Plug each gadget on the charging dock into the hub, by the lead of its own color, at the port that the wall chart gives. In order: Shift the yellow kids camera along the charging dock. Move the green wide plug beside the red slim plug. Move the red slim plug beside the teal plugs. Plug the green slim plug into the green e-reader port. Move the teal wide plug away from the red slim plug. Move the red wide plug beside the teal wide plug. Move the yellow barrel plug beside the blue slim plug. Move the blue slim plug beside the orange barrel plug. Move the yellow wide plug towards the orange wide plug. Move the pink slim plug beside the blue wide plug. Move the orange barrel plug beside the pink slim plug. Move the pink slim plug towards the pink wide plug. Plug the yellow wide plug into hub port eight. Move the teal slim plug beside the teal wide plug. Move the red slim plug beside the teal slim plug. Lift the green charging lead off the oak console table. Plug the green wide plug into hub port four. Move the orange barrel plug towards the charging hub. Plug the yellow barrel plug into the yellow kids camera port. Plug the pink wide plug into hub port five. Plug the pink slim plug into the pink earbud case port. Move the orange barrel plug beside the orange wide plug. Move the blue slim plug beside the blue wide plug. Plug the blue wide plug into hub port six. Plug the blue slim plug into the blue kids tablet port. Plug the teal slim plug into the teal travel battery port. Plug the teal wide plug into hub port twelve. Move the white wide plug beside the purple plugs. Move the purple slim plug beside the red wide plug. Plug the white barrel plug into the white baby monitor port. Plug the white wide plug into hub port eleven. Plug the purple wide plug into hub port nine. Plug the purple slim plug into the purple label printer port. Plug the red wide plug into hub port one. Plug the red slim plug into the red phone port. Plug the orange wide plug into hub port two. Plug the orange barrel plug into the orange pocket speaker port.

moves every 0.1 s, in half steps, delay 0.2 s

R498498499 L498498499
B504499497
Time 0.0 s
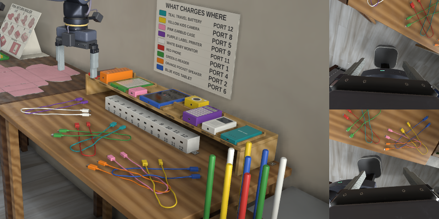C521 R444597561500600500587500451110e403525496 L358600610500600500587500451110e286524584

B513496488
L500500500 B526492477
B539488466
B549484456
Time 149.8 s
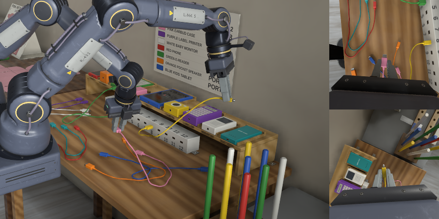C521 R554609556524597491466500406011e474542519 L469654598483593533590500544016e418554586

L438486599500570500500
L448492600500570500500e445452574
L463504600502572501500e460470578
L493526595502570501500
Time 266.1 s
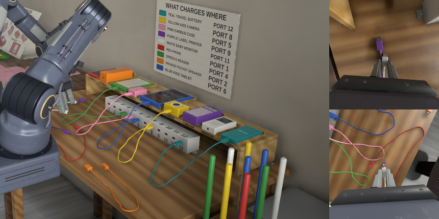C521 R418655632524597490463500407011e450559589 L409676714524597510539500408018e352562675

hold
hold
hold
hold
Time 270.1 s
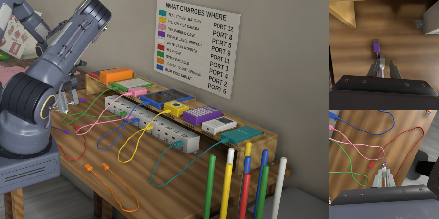C521 R418655632524597490463500407011e450559589 L413675711522597514553500415030e360558673

hold
hold
L497500497
L494498498500500500470
hold
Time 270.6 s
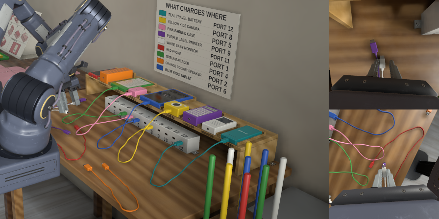C521 R418655632524597490463500407011e450559589 L414676711522597514553500415030e360559673

L496498499
hold
hold
hold
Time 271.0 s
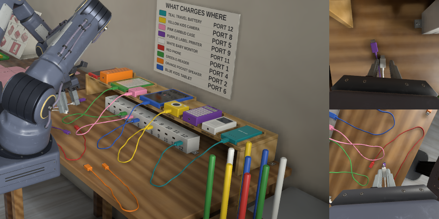C521 R418655632524597490463500407011e450559589 L414676711522597514553500415027e359559673

hold
hold
R507478489 L493476494
R513456481500498500500 L488450491
R520436472e522464458 L483426485
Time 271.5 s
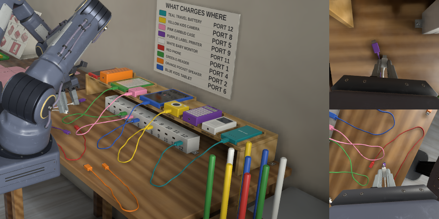C521 R418655632524597490463500407011e450559589 L413676711522597514553500415016e359559673

R525428468500496500500e524462451 L482416481
R531426463e523460444 L480410476500498500500
R536424458498496499500e524458436 L481404470498494499500
R544428452498494499500e526458428 L484402460498490499500
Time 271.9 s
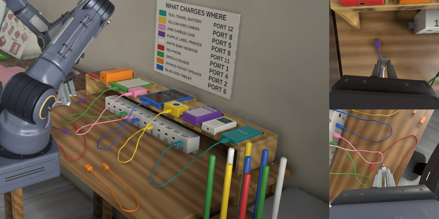C521 R422644628524597491465500406011e454551581 L410663709522597514553500415016e353550667

R554432446500494500500e529460417 L486400453500486500500
R562436440501494498500e527462408 L487400449500484500500
R562438438500494500500e520464402 L488402447499484502500
R562438438498494499500e513466400 L488402447499484502500
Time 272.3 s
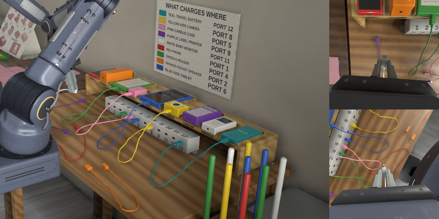C521 R431629618524597492468500405011e460542565 L407642701522596515559500419016e346537653

R559442442498494499500e505472404 L489406449500486500500
R551452450 L489420458498488499500
R537464462500496500500 L492440467498490499500
R520482479 L496468482
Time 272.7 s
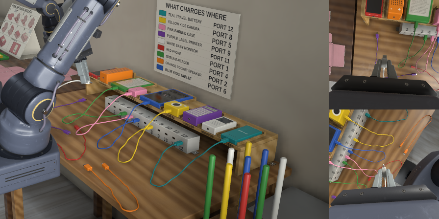C521 R444616606525597493473500404011e463535544 L404622691519596518568500426016e339528636

L498488493
hold
R498498499
hold
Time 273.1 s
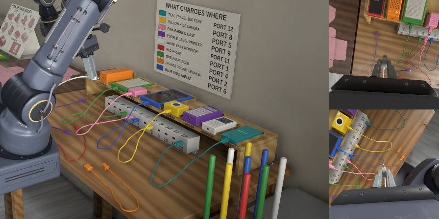C521 R449612601525597493474500403011e462533535 L403614686518597518571500429016e336526630

hold
hold
hold
hold
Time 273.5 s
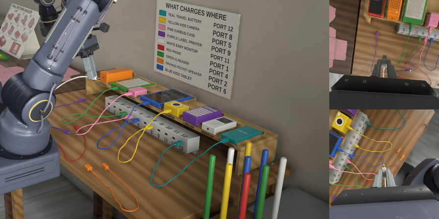C521 R449612601525597493474500403011e461533535 L403614687519597518571500429016e336526630

hold
hold
hold
hold
